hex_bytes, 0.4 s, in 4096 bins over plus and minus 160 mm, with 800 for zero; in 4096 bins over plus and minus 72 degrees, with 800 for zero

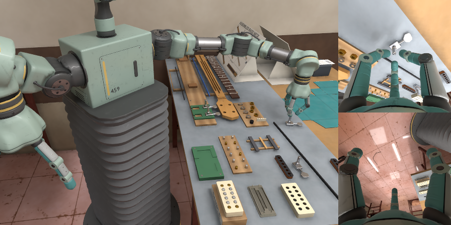R -273 371 358, 0 100 0, 74 0 68, 142, tips 0 -82 147, 71 41 147, -71 41 147. L 538 637 965, 0 100 0, 98 0 -21, 24, tips 0 20 146, 17 -10 146, -18 -10 147. Base. Camera 709, -1 55 84, 100 2 0

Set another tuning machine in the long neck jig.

8008008008008008000008008008008008008008008008007FC7FA80E800800800D52800800800800800800800800800800800800
